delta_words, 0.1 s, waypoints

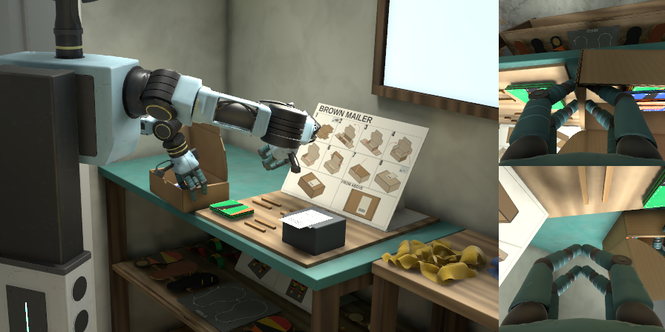R 67 576 2001, -40 64 65, -85 0 -52, 0, tips 19 -7 131, 19 6 130, -19 6 131, -19 -7 130. L -141 657 1941, 36 93 13, -50 7 87, 5, tips 19 11 130, 19 -10 130, -19 -9 130, -19 11 130. Base. Camera 1561, 0 28 96, 100 -2 0

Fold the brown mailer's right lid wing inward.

R right 0t500502499i500496499m500496498r500503498 L right 1 away 1 tipaway 0 close 5t500478487i500532478m500533477r500468478
